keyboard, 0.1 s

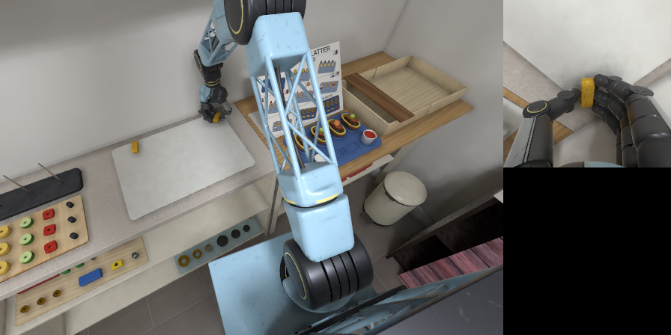R -158 729 799, -2 100 5, -96 -3 27, 20, tips 0 -22 175, 30 19 177, 0 21 178, -30 19 177. Camera 761, 0 82 57, 100 0 0

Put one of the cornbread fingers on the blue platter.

> d1 r10 s1 x15
